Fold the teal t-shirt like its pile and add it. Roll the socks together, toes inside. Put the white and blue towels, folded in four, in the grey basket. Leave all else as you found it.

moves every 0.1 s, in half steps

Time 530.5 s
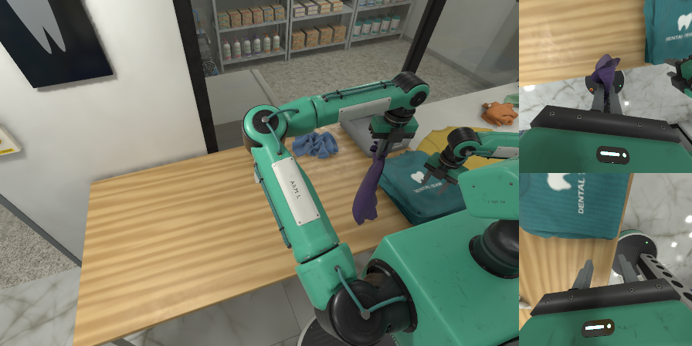C549 R651698403500600500561500421049e741639379 L590650397500600499600500497006e501604370

L508490494
L501496496
hold
hold
hold
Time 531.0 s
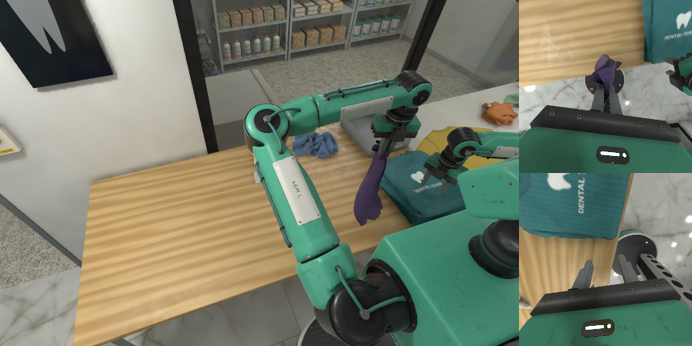C549 R651698403500600500561500421049e741639379 L591649397500600499600500496006e502603370

hold
L497498495
L495498494
hold
hold
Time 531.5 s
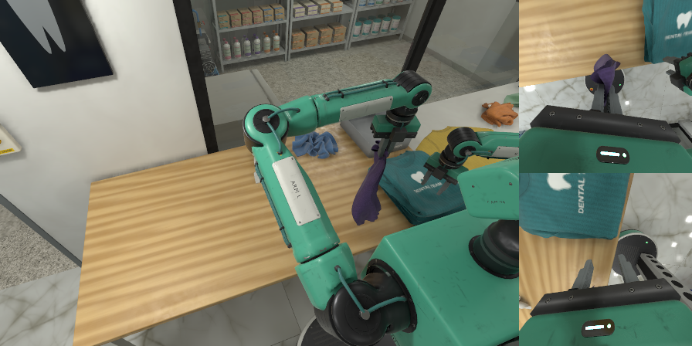C549 R651698403500600500561500421049e741639379 L590649396500600499600500496006e502603370

hold
hold
hold
hold
hold
